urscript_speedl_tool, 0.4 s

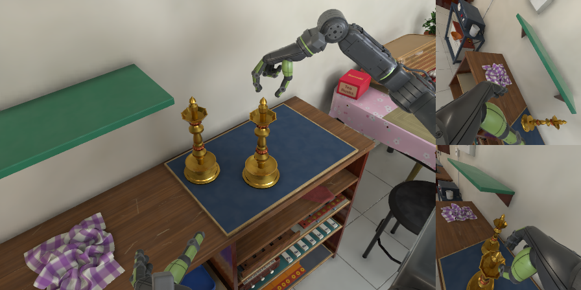R 108 506 789, -26 94 -21, -91 -17 37, 38, tips 15 21 124, 23 74 125, 6 74 125, -10 40 66, -21 39 59. L -116 509 313, 6 24 97, 91 -41 4, 96, tips 15 12 123, 21 -106 124, 4 -106 125, -13 -107 122, -28 -104 102. Base. Camera 841, -4 66 75, 100 6 0

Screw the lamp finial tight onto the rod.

speedl(in_tool([0.004, 0.028, -0.006, 0.18, -0.11, -0.67]), a=5) # right
rq_move(152) # right
set_thumb([0.000, 0.000, 0.000]) # right
set_index([0.000, 0.000, 0.000]) # right
set_middle([0.000, 0.000, 0.000]) # right
set_ring([0.000, 0.000, 0.000]) # right
set_little([0.000, 0.000, 0.000]) # right
speedl(in_tool([0.000, 0.000, 0.001, 0.00, 0.00, 0.00]), a=5) # left
rq_move(0) # left
set_thumb([0.000, 0.000, 0.000]) # left
set_index([0.000, 0.000, 0.000]) # left
set_middle([0.000, 0.000, 0.000]) # left
set_ring([0.000, 0.000, 0.000]) # left
set_little([0.000, 0.000, 0.000]) # left
set_base([0.000, 0.000, 0.000])
